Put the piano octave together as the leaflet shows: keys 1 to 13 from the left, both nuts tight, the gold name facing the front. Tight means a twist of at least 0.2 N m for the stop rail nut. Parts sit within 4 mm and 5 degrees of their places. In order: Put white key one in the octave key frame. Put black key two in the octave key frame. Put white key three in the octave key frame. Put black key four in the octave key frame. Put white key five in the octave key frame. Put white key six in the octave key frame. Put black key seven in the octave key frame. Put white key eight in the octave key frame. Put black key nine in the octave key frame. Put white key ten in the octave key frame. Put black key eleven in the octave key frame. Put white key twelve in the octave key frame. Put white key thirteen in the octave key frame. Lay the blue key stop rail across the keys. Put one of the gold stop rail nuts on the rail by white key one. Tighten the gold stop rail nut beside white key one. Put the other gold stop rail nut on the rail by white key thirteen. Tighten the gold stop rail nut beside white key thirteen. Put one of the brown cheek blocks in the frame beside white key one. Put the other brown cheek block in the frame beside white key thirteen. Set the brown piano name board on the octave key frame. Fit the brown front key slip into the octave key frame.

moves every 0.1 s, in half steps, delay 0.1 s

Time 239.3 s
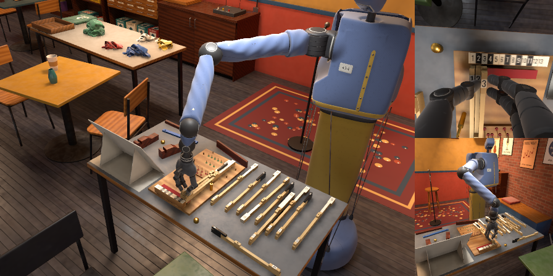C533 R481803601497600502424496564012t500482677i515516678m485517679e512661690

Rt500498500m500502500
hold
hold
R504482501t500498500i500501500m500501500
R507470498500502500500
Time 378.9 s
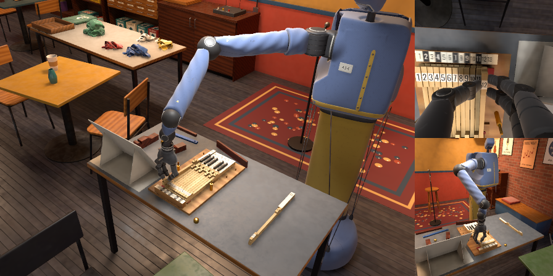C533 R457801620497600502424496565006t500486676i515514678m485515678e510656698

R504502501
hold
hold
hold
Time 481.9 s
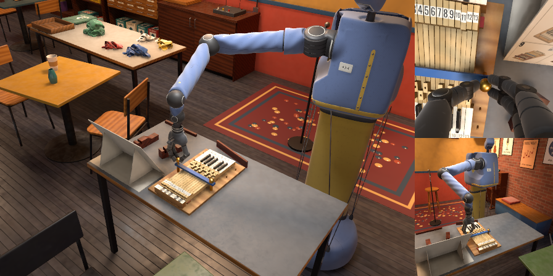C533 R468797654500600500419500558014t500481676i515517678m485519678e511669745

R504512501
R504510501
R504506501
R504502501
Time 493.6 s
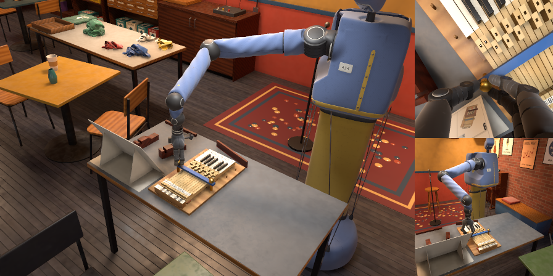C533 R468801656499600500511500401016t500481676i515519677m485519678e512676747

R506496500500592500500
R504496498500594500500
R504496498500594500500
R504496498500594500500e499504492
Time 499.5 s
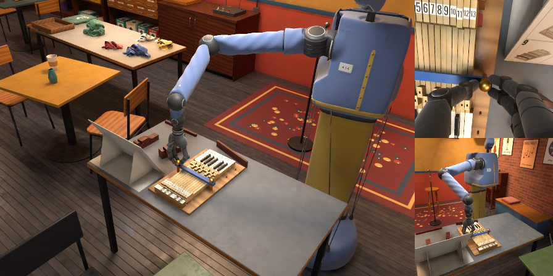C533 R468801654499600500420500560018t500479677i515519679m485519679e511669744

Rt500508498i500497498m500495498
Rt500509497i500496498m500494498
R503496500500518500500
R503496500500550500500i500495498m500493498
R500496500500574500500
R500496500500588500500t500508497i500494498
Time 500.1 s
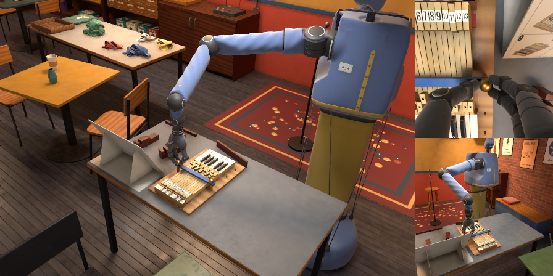C533 R468801654500600500432500573016t500480676i515518678m485519678e511670744

R500496500500592500500t500509497m500492497
R500496500500592500500t500510497i500493498m500491497
R502496501500594500500
R502496501499594502500e500504497
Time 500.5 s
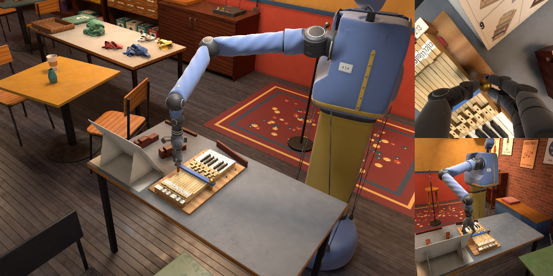C533 R467801654500600500495500600015t500480676i515518678m485519678e511672744

R502496501499594502500
R502496501500594500500
R502496501500594500500
R502496501500592500500
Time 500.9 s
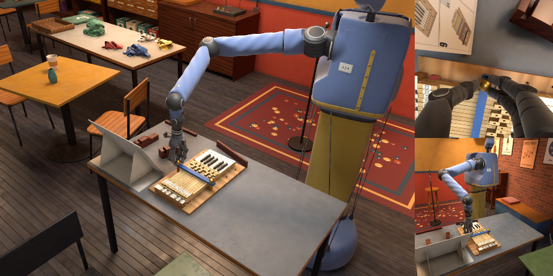C533 R467801654499600500562501578015t500481677i515518678m485519678e511673745

R502496501500594500500
R502496501500594500500
R502496501500592500500
R503496503500594500500e500502494
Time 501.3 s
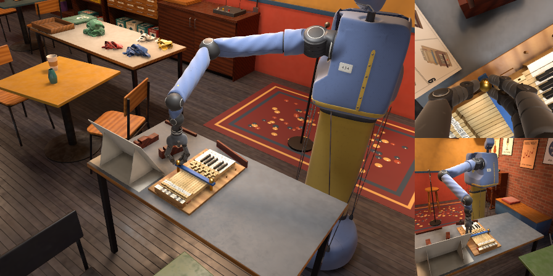C533 R467801655500600500598500518015t500481677i515518678m485519678e512674745

R503496503500594500500
R503496503500594500500
R503496503500594500500
R503496503500594500500
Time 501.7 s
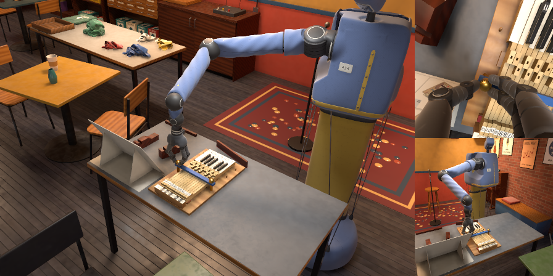C533 R467801655500600500586500449015t500481677i515518678m485519678e512675746

R504496501500594500500
R504496501500594500500
R504496501499594502500
R503496500499594502500
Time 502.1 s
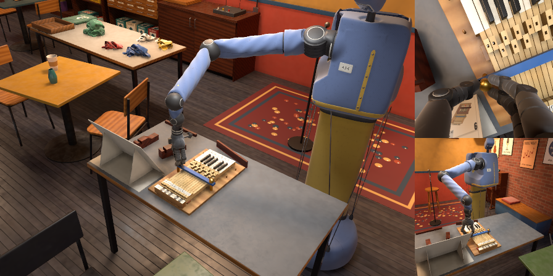C533 R467801656500600500531500405015t500481677i515518678m485519678e512677747

R503496500500594500500e499504492
R503496500500592500500
R503496500500594500500
R503496500500594500500
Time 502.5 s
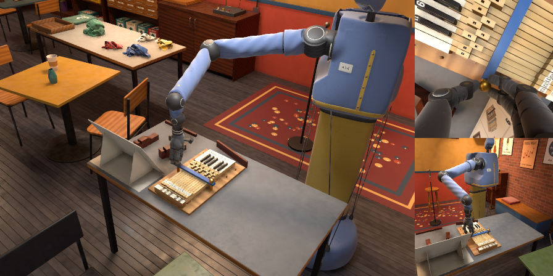C533 R468801655499600500460500408015t500480677i515518678m485518678e512677747

R503496500500594500500
R503496500500592500500
R503496500500592500500
R503496500499590502500
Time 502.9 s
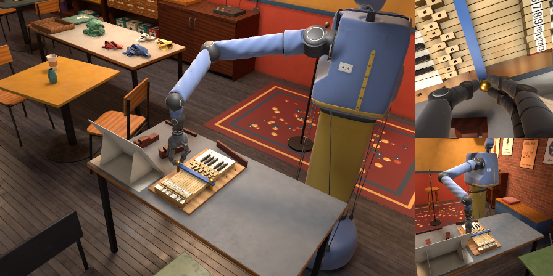C533 R468801655500600500410500457015t500480677i515517678m485518678e513679747

R503496500499584502500
R503496500500554500500
R503496500500520500500
R503496500500504500500t500509496i500495498m500493497
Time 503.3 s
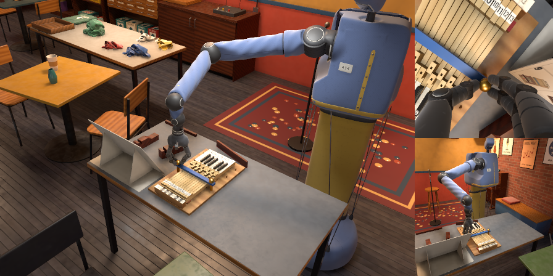C533 R468801655500600500401500514015t500480677i515518678m485518678e513681747

hold
Rt500508497i500496498
Rt500503499i500498499m500497499
Rt500500501i500500501m500500501
Rt500498500i500502500m500502500
Rt500497500i500503500m500503500
Rt500496500i500504500m500504500
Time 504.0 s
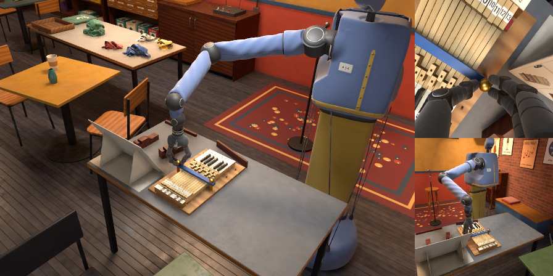C533 R468801655500600500401500515018t500479677i515519679m485520679e513681747

Rt500496500i500505500m500504500
R503496503i500503500
hold
hold
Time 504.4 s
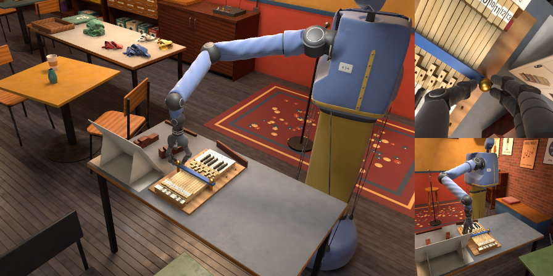C533 R468801655500600500401500515027t500474677i515524678m485524679e513681747

Rt500501500
R503496500500476500500
R503494503500444500500m500499500e498494493
R503494503500422500500
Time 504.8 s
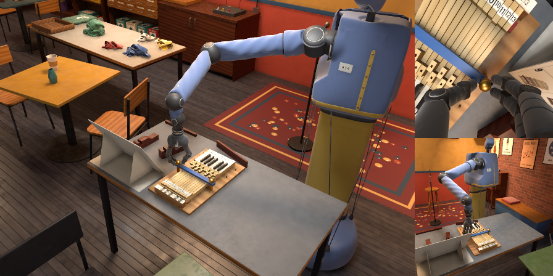C533 R468801655500600500400500502027t500475677i515524678m485525678e513681747

R503494503499412502500
R502496504499408502500
R500496503500406500500
R500496503502406501500
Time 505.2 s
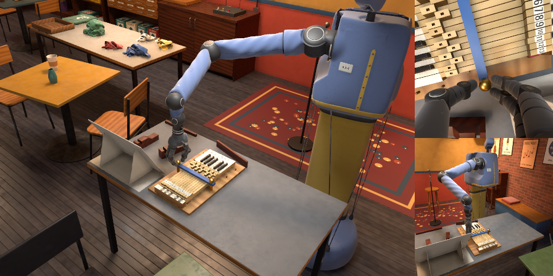C533 R468801655499600499421499439027t500475677i515524678m485524678e513679748

R500496503502406501500
R500496503500406500500e498496493
R502496501500406500500
R502496501500408500500
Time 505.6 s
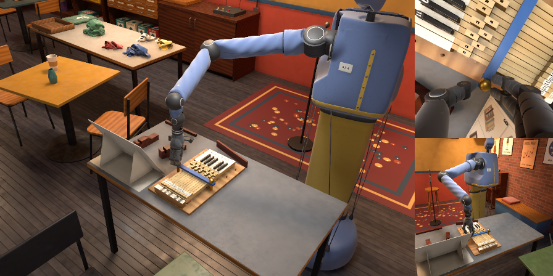C533 R468801656500600500482500402027t500475677i515524678m485524678e512677747

R500496500500408500500
R498496499500406500500
R501496498500408500500e496494486
R503496500500406500500
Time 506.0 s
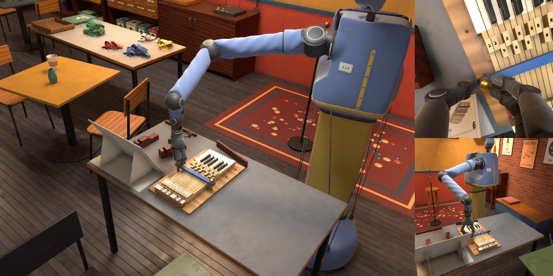C533 R467801655500600500543500409027t500475677i515524678m485524678e512677747

R501494498499408502500
R501496498500408503500
R503496500502406501500
R503496500500408500500
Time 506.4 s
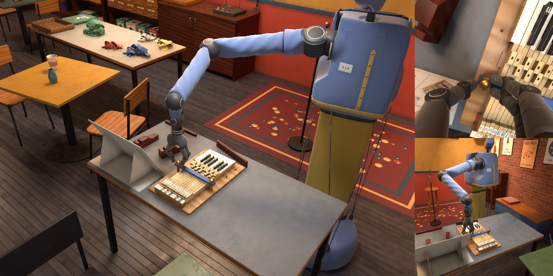C533 R467801655499600500595501469027t500475677i515524678m485524678e512675746

R501496498500408500500
R504496498500408500500
R504496498500406500500e498492490
R504496498499406502500
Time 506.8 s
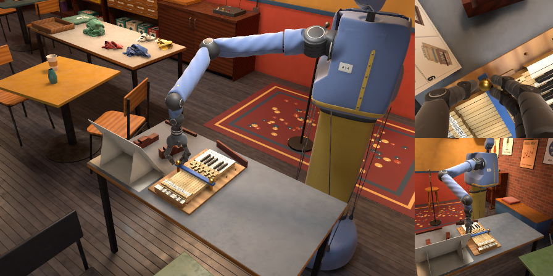C533 R467801655500600500592500539027t500475677i515524678m485524678e511674745

R504494498499406502500
R506496500500408500500
R506496500500408500500
R504498501500408500500
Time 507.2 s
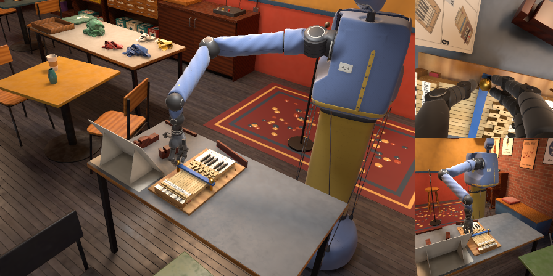C533 R467801654500600500551500586027t500475677i515524678m485524678e511672745

R504496501500408500500
R504496501500408500500
R506496502499406502500
R506496502499408502500e497490492
